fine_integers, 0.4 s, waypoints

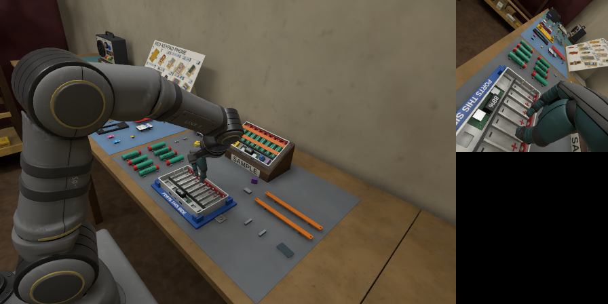R 414 110 72, -2 -2 -100, 21 98 -3, 11, tips 13 23 105, 13 56 105, 5 37 62. Base. Camera 52 -359 508, 60 61 -52, 73 -68 6
41392,10969,7212,-3263,-31064,387,1098,1283,2258,10455,1264,5558,10533,532,3675,6200,0,0,0

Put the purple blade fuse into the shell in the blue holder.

52866,6253,6999,-11623,-29313,-559,0,1294,2836,10336,1360,4915,10379,526,3703,6202,-7,0,-4
